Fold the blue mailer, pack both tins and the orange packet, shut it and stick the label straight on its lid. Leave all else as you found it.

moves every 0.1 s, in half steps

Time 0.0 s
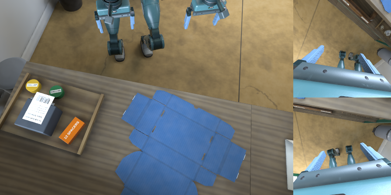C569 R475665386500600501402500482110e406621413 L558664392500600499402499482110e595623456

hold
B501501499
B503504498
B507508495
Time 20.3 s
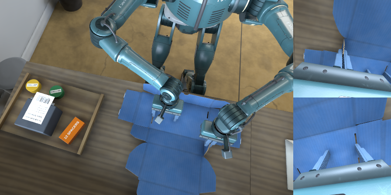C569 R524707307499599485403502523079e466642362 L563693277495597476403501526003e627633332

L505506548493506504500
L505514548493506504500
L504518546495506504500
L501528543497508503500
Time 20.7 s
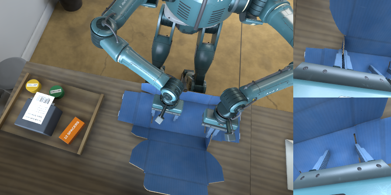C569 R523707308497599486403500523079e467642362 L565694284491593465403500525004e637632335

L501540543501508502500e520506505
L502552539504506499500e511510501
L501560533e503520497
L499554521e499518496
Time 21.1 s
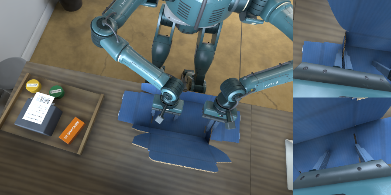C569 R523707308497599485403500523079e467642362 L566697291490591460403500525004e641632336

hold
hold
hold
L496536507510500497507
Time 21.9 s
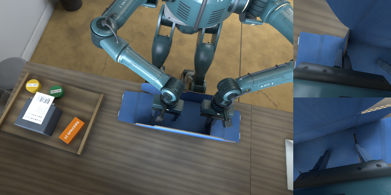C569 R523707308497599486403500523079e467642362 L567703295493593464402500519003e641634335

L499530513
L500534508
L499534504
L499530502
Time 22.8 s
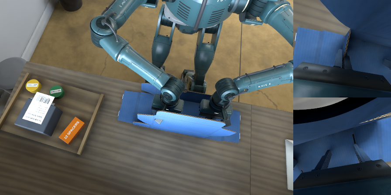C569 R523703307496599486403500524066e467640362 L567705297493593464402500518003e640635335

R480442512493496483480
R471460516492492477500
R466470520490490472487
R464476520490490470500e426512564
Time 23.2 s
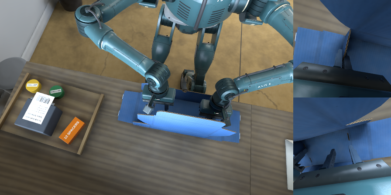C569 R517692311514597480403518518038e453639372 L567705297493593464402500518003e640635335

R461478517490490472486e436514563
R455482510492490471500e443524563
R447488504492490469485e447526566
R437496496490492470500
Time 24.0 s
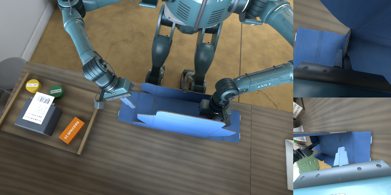C569 R491687312557576471420560501000e433650397 L567705297493593464402500518003e640635335

R473522424495498495500
R502538425496500501500
R521550440
R530550471
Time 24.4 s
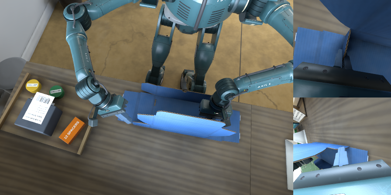C569 R490694297559574469421562498000e439654387 L567705297493593464402500518003e640635335

R527542499497500503500
R528532526491502511500
R535532544486502518500e475488538
R549532549489502520500
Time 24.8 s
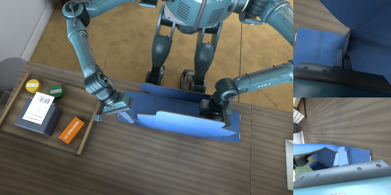C569 R492695301553575460417556495000e436653392 L567705297494593464402500518003e640635335

R560532546495504518500
R572532534502502514500
R574534519505502511500
R571534501503504510500
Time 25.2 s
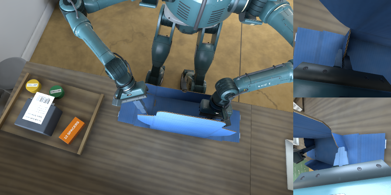C569 R503695310545578456412548495000e435650393 L567705297494593464402500518003e640635335

R567534486501504510500
R558534470497504513500
R549528460493504514500
R534528449491504513500
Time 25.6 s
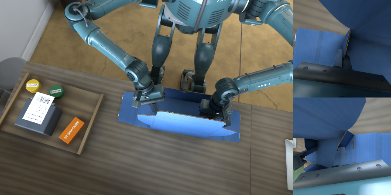C569 R518698305537579452409541496000e442650382 L567705297493593464402500518003e640635335

R529510445486504510500
R515502465489502507500
R501498489
R478490510
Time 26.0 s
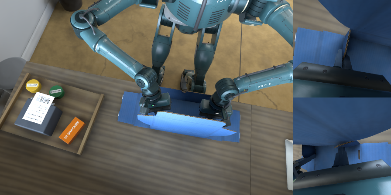C569 R521699298533578446407536495000e447650377 L567705297494593464402500518003e640635335

R459478524
R445466519
R446460515e470476541
R477458531
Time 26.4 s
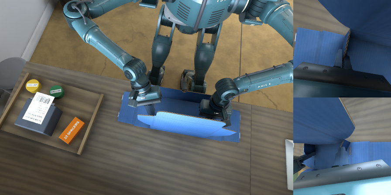C569 R511692303533577446407536495000e440646386 L567705297494593464402500518003e640635335

R508462554502502499500 L499530502504502499500
R503482574514502498500
R482504586526500495500
R473514590529500494500
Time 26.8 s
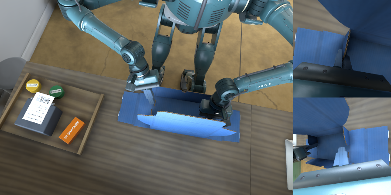C569 R510687318534581453407538499000e435644394 L567705297493593464402500518003e640635335

R471514593531500494500
R471514593532498495500
R475518590532498495500
R483528575528500495500
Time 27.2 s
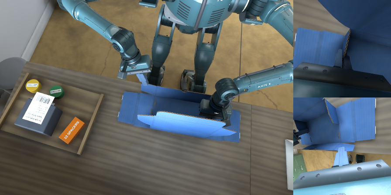C569 R504689337537588469409540506000e430645407 L567705297494593464402500518003e640635335

R493542552522500496500e491506527
R506554515512500499500e501504496
R512554482e507510473
R499530459502500499500
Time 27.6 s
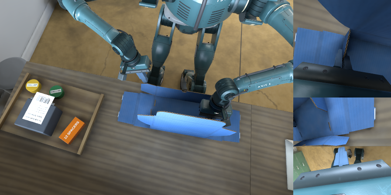C569 R504699344539590480410541511000e429646407 L567705297494593464402500518003e640635335

R487498445
R494484439
R508484438
R525486441
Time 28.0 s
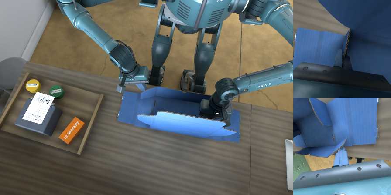C569 R504697332539590481410542511000e433646398 L567705297493593464402500518003e640635335

R540488450
R552494463
R560498477
R563504495e527490462
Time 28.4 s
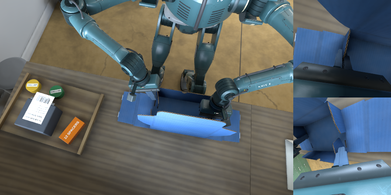C569 R515696324539590481410541511000e439645386 L567705297493593464402500518003e640635335

R561510510
R553516527
R543518538
R526512526
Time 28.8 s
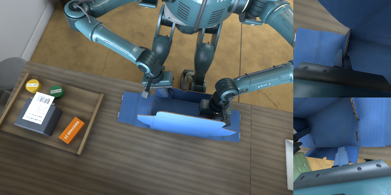C569 R527698329539590480410541511000e443644382 L567705297493593464402500518003e640635335

R504504507
R473488491
R448472485
R439462496
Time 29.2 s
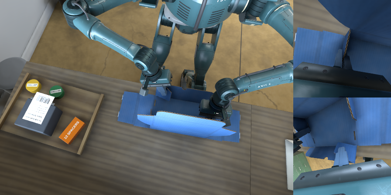C569 R524696330539590480410541512000e441644385 L567705297493593464402500518003e640635335

R442456501
R467448478
R493448452499500502510
R502470460491504511500
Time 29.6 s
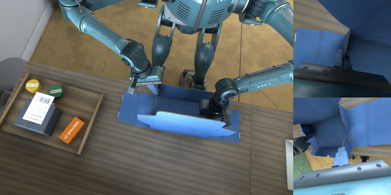C569 R514684325538590480410541511000e439640387 L567705297493593464402500518003e640635335

R499494482481508522520e510470491
R496506495476510525500
R497506497474510526513
R497508497476508525500
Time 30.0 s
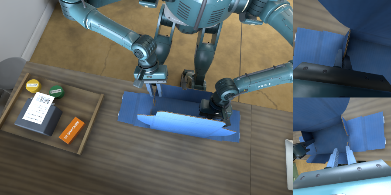C569 R514683323523591465405529511024e441635386 L567705297493593464402500518003e640635335

R498508494476508527511
R496508495476510527500
R496506495476510525511
R497506497476508525500
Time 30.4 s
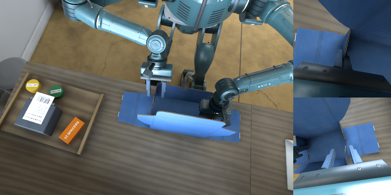C569 R514684322502585447402511514044e445632382 L567705297493593464402500518003e640635335

R499506496478508525500
R499504496485506514500
hold
hold
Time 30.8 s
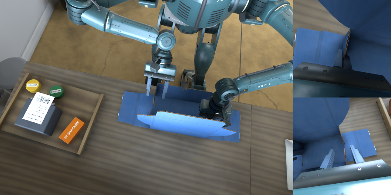C569 R513685322488576436402500519050e449631378 L567705297493593464402500518003e640635335

hold
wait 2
R499506496
hold
hold
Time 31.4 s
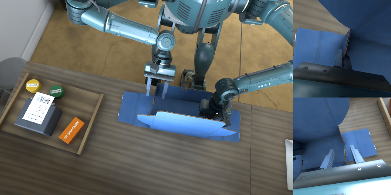C569 R513685322488576436402500519050e449631378 L567705297493593464402500518003e640635335

hold
R497540482501498502490 L501530502504502499490
R495576466
R494576462498498501500 L501532502
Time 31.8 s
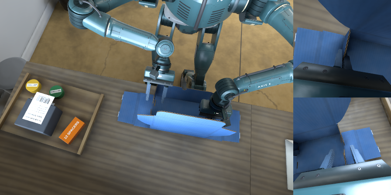C569 R513691320488576436402499518050e449636376 L567705297493593464402500518003e640635335

R495558468
R495542474
R496528478502500499495
R496520478
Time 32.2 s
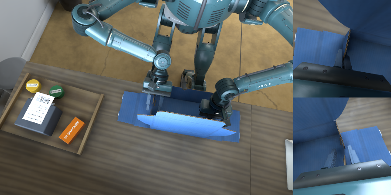C569 R512702313488576436402499518035e450641374 L567705297493593464402500518002e640635335

R496524478500500500492
R494528479
R494530479500500500487
R495530483
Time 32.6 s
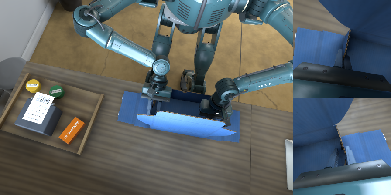C569 R511704308489576437402500517019e451642373 L567705297493593464402500518002e640635335

R496528486498500501481
hold
hold
hold
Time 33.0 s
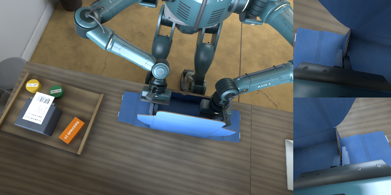C569 R511705306488577437402500518002e452642372 L567705297493593464402500518002e640635335

hold
hold
L501492510504500499510
L503454518504500499512e511472509
R498520501497500503500 L504418515e512454515
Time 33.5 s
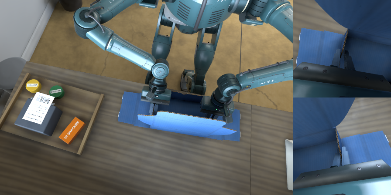C569 R511705306489577437402500517002e452642372 L567698299493594465402500518014e641632336

L511414509502502499500
L517434502504504505500
L523456492504506514495
L527478484504508522500
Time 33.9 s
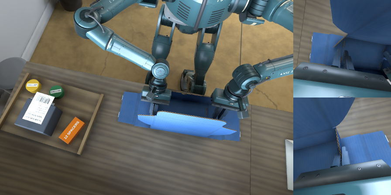C569 R511705306489577437402500517002e452642372 L572684299485593467403492522009e649627340

L526494482503510528497
L524502483504510530500
L524504483503510528495
L524504483504510530500
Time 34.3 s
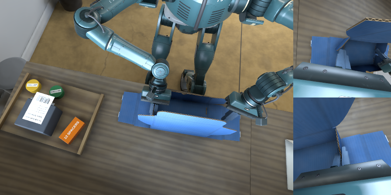C569 R511705306489577437401500517002e452642372 L577684296463588471409471529000e662634347

L526506481502510529500
L525520462496506518500
L518540443494502508500e499520496
L493558452e478512479
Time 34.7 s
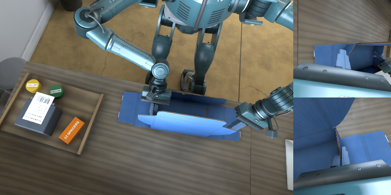C569 R511705306489577437401500517002e452642372 L582690287451582471414461533000e668641350

L470564473e470514473
L465544509e481514482
L471518539e498500499
Re499506498 L467502546e498490501
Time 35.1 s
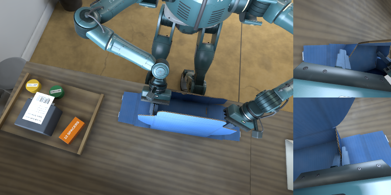C569 R511705306489577437401500517002e452642372 L575698291452582471414461533000e664642347

L455500541e485492490
L446500529
L442502514498500499500
L439502498492500500500
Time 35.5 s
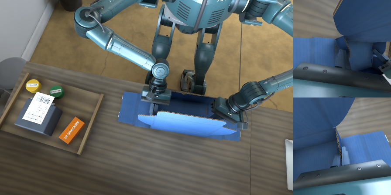C569 R511705306489577437401500517002e452642372 L563697296452582469414462534000e658641343

L440502483488500503500
L447502467485500504500
L456504460483500505500
L474502474
